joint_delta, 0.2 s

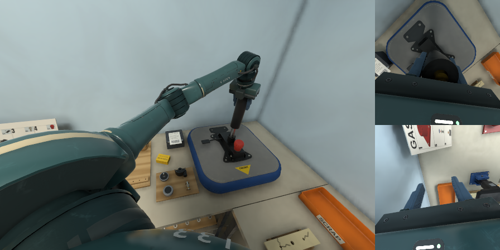R joints 84 67 -64 56 -104 105 109, 466 -593 337, -1 0 -100, -85 53 1, 62. L joints 85 20 -59 54 -121 92 25, 677 200 365, 35 -1 -94, -4 -100 -1, 49. Torso joints 505. Base. Head 40 37. Camera 97 56 647, 62 51 -60, 64 -77 0

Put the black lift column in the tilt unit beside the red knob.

R500501500501501500500500 L499502500503500501501527 B500500500
